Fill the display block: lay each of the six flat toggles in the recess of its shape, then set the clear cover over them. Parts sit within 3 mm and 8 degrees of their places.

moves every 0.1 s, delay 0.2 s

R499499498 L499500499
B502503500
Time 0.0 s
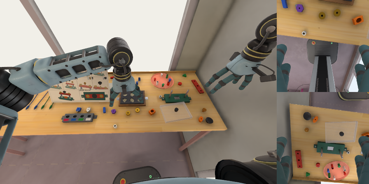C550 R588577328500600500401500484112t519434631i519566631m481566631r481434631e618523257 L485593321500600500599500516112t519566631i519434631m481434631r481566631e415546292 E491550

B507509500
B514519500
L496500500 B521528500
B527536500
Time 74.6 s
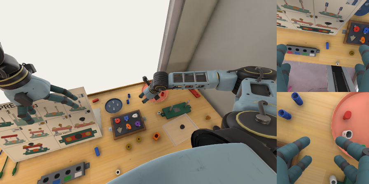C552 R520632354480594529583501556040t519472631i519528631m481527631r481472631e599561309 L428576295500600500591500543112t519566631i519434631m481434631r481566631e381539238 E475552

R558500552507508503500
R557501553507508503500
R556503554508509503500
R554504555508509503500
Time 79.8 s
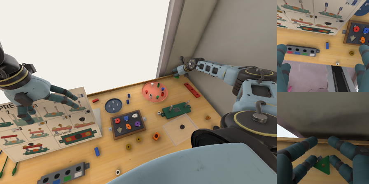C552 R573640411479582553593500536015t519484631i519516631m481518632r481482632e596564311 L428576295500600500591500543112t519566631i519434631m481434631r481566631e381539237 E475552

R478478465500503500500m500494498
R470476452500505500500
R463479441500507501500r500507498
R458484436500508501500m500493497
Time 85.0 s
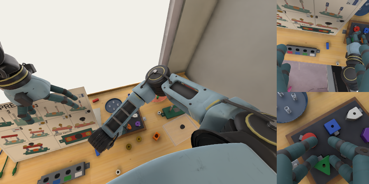C552 R473644307513582556597500477016t519484631i519516631m481517631r481484631e520570321 L428577295500600500591500543112t519566631i519434631m481434631r481566631e381539238 E475552

Rt500490500i500510500m500494496r500504496
Rm500496496r500503496
Rm500497496r500501497
Rm500499497r500500498
Rm500500499r500499499
Rm500501500r500498500
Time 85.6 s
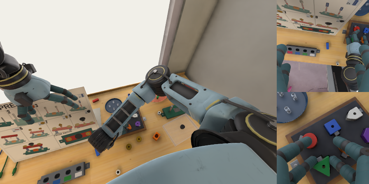C552 R473644307513582556597500477035t519474631i519525631m481518629r481482629e520570321 L428577295500600500591500543112t519566631i519434631m481434631r481566631e381539238 E475552

Rm500503501r500497501
Rm500504501r500496501
Rm500505502r500495502
Rm500505502
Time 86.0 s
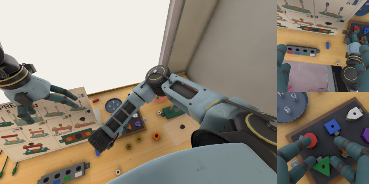C552 R473644307513582556597500477035t519474631i519526631m481520629r481479629e520570321 L428577295500600500591500543112t519566631i519434631m481434631r481566631e381539238 E475552

Rr500497501
Rm500503501r500498501
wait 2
R501497499
R501494499
R503486501500502500500
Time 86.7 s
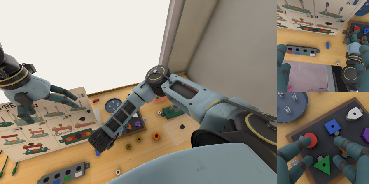C552 R473644307513582556597500477035t519474631i519526631m481525631r481475631e520570321 L428577295500600500590500543112t519566631i519434631m481434631r481566631e381539238 E475552

R505475503499505500500
R516467508498513500500e508472511
R532463515498525501500e515455516
R550466518497538502500e530458519
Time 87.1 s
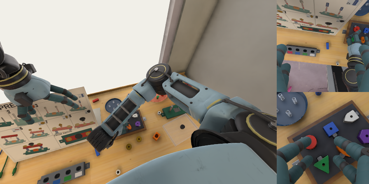C552 R474638308515582555596500473035t519474631i519526631m481526631r481474631e522565323 L428577295500600500591500543112t519566631i519434631m481434631r481566631e381539238 E475552

R564474518496548502500e549478519
R572483514496554503500
R575490509497556503500
R575494504497556503500
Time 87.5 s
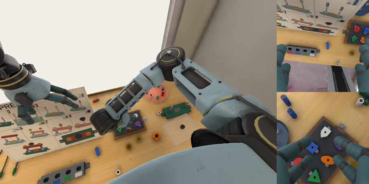C552 R492628314534585540575501434035t519474631i519526631m481526631r481474631e538555330 L428577295500600500591500543112t519566631i519434631m481434631r481566631e381539238 E475552

R573497499498557503500
R572499495499557504500
R572501491500557504500
R572503487501557504500
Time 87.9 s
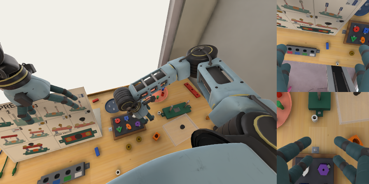C552 R517626314546588508517500401035t519474631i519526631m481526631r481474631e567556329 L428577295500600500590500543112t519566631i519434631m481434631r481566631e381539237 E475552

R573505483501556504500
R572509479502555504500
R570514475502552503500
R561520475502542501500
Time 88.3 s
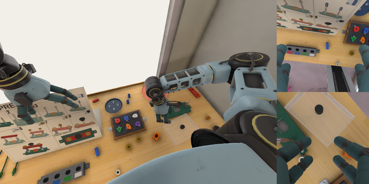C552 R542627310536591480451500413035t519474631i519526631m481526631r481474631e599555311 L428576295500600500590500543112t519566631i519434631m481434631r481566631e381539237 E475552

R546523481502528500500
R529525488501514499500
R514526495
R505524497
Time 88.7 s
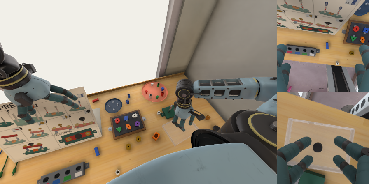C552 R562635303520593468416500446035t519474631i519526631m481526631r481474631e613552290 L428576295500600500590500543112t519566631i519434631m481434631r481566631e380540238 E475552

R501519499501500500500
R500512499
hold
hold
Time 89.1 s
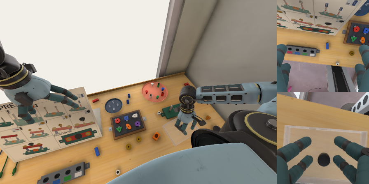C552 R564642302520593468415500447035t519474631i519526631m481526631r481474631e613553292 L428577295500600500591500543112t519566631i519434631m481434631r481566631e381539238 E475552

R499500499
hold
hold
Rm500492501r500508501
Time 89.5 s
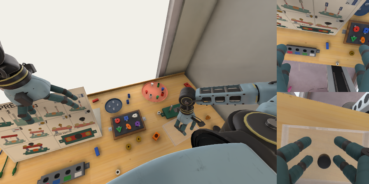C552 R563643302520593468415500447035t519474631i519526631m481526631r481474631e612553293 L428576295500600500590500543112t519566631i519434631m481434631r481566631e381539238 E475552

hold
Rm500492501r500508501
Rm500491500r500509500
Rm500491500r500510499
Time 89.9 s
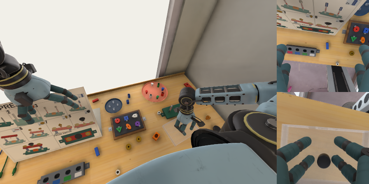C552 R563643302520593468415500447035t519474631i519526631m481520632r481480632e612553292 L428576295500600500591500543112t519566631i519434631m481434631r481566631e381539238 E475552

Rm500491500r500511499
Rm500489499r500512498
Rm500489498
Rm500488497
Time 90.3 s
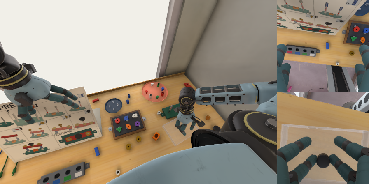C552 R563643302520593469415500447035t519474631i519526631m481517635r481483634e612553292 L428577295500600500590500543112t519566631i519434631m481434631r481566631e381539238 E475552

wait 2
R501497499
R500491499
R499480499500501500500
R496469500
R493456503500502500500
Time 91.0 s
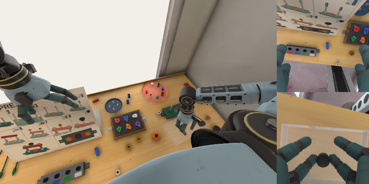C552 R563640302520593469415500447035t519474631i519526631m481517635r481483634e613552291 L428576295500600500590500543112t519566631i519434631m481434631r481566631e381539238 E475552

R491448506500502500500
R488444510499503500500e500499497
R486444514499504500500e497501506
R482446519499504500500e492501517
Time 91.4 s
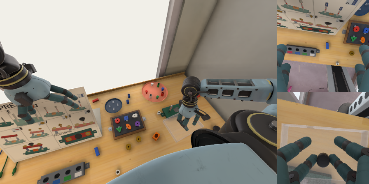C552 R560624304519593468414500449035t519474631i519526631m481517635r481483634e615550287 L428576295500600500590500543112t519566631i519434631m481434631r481566631e381539238 E475552

R478449523500504500500
R472454527500504500500
R467459529500504499500
R460465529499504500500
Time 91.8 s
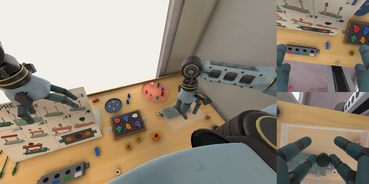C552 R552604313517593467411500454035t519474631i519526631m481517635r481483634e611550294 L428576295500600500591500543112t519566631i519434631m481434631r481566631e381539238 E475552

R455471528500504500500e464490546
R449478523500504500500e459487545
R446485518500504500500
R442492511
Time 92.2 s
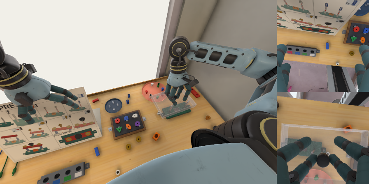C552 R538595322516593466409500458035t519474631i519526631m481517635r481483634e600547310 L428577295500600500591500543112t519566631i519434631m481434631r481566631e381540238 E475552

R441497505501502501500
R440503498
R441508491501501501500
R444515484
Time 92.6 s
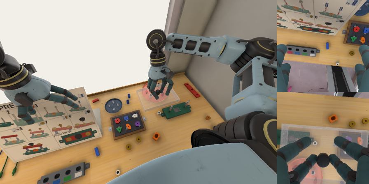C552 R518593325516592465408501460035t519474631i519526631m481517635r481483634e583545323 L428577295500600500590500543112t519566631i519434631m481434631r481566631e381539237 E475552

R448521479
R453528476
R459535474
R466542475
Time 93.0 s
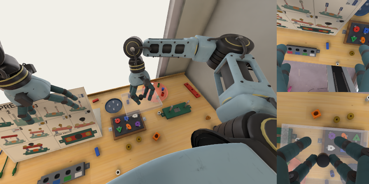C552 R499600319516592465408501460035t519474631i519526631m481517635r481483634e567547329 L428577295500600500590500543112t519566631i519434631m481434631r481566631e381539237 E475552

R472547476
R478552481
R483554485
R488551490
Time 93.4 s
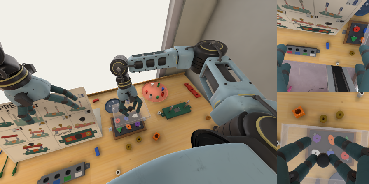C552 R488616311516592465408501460035t519474631i519526631m481517635r481483634e556553331 L428577295500600500591500543112t519566631i519434631m481434631r481566631e381539238 E475552

R492542494
R496527497
hold
hold
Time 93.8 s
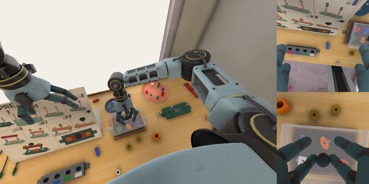C552 R485631309515592465408500461035t519474631i519526631m481517635r481483634e550561330 L428577295500600500591500543112t519566631i519434631m481434631r481566631e381539237 E475552

hold
hold
R501504500
R501508501
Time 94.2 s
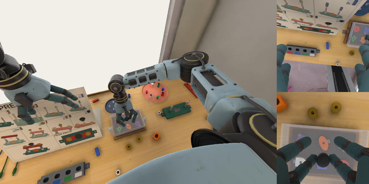C552 R484632309515593465408500461035t519474631i519526631m481517635r481483634e550561330 L428577295500600500591500543112t519566631i519434631m481434631r481566631e381539237 E475552

R501510501
R501510500e497500500
R501508499e496500500
R501506499e497500500
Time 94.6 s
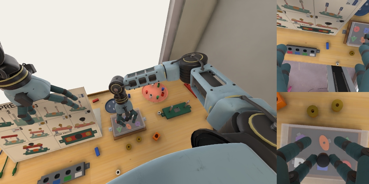C552 R484636309515593465408500461035t519474631i519526631m481517635r481483634e550562330 L428577295500600500590500543112t519566631i519434631m481434631r481566631e381539237 E475552

R500505500e498504499
R500504500e498504499
R500503499e499504499
R501503499e499501500
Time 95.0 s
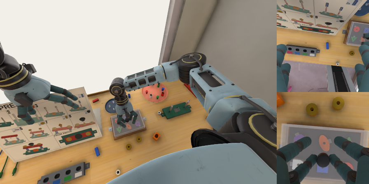C552 R484638309515593465408500461035t519474631i519526631m481517635r481483634e549563330 L428577295500600500591500543112t519566631i519434631m481434631r481566631e381539237 E475552

R501503499
R501502499
hold
R501500499
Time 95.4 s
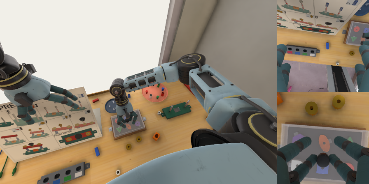C552 R484639309515593465408500461035t519474631i519526631m481517635r481483634e549563330 L428576295500600500590500543112t519566631i519434631m481434631r481566631e381539238 E475552

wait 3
Rm500491498r500509498
Rm500497499r500503499
Rt500499500i500501500m500501500r500499500
Rt500496500i500504500m500503499r500497499
Rt500494500i500506500m500505499r500495499
Rt500494500i500506500m500517497r500483497
Rt500499500i500502500m500513497r500487497
Rt500502500i500499500m500507498r500492498
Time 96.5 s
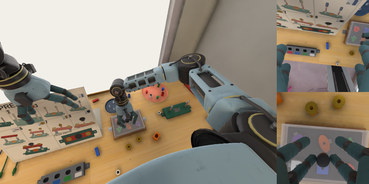C552 R484639309515593465408500461043t519470631i519530631m481521634r481479634e549563330 L428577295500600500591500543112t519566631i519434631m481434631r481566631e381539238 E475552

Rm500500498r500499498
Rm500498499r500502499
hold
Rr500501500
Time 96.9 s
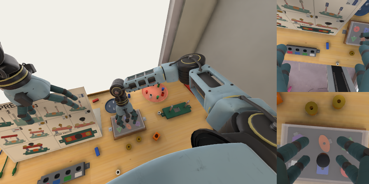C552 R484639309515593465408500461043t519471631i519530631m481530631r481470631e549563330 L428577295500600500590500543112t519566631i519434631m481434631r481566631e381539238 E475552

hold
R501496499
R501491500
R503479503
R507468509
R516457522
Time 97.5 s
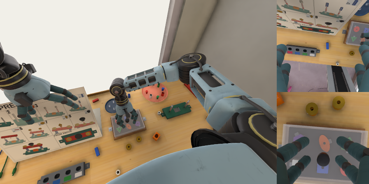C552 R485635310515593466408500461043t519471631i519530631m481530631r481470631e550562330 L428577295500600500591500543112t519566631i519434631m481434631r481566631e381539238 E475552

R525452532
R526454533
R522462528
R514476517
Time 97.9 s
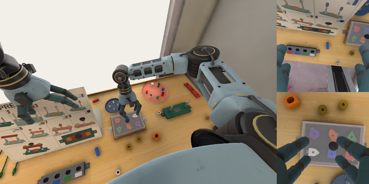C552 R491621319514593466408500461043t519471631i519530631m481530631r481470631e558554331 L428577295500600500590500543112t519566631i519434631m481434631r481566631e381539237 E475552

hold
hold
hold
hold
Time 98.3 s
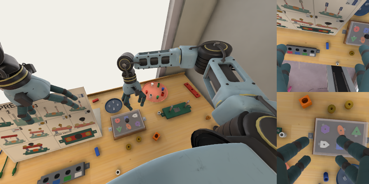C552 R495615323514593465408500461043t519471631i519530631m481530631r481470631e562552330 L428576295500600500590500543112t519566631i519434631m481434631r481566631e381539237 E475552

hold
hold
hold
hold
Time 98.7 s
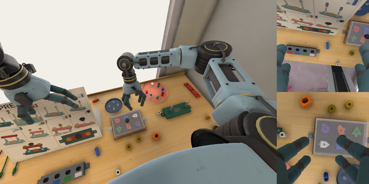C552 R495615323515593465408500461043t519471631i519530631m481530631r481470631e561552330 L428576295500600500591500543112t519566631i519434631m481434631r481566631e381539237 E475552

hold
hold
hold
hold
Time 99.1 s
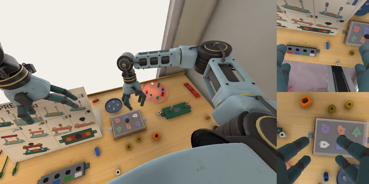C552 R495615323515593465408500461043t519471631i519530631m481530631r481470631e561552330 L428576295500600500591500543112t519566631i519434631m481434631r481566631e381539237 E475552

done
